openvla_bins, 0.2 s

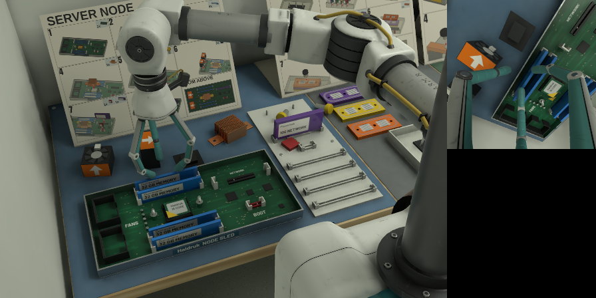R -125 34 988, 2 75 66, 34 62 -71, 47, tips 0 -30 199, 26 14 199, -26 15 199. Camera 1575, -2 -75 -66

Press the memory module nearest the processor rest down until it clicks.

128 132 131 128 128 128 69 128 128 128 128 128 128 128 128 128
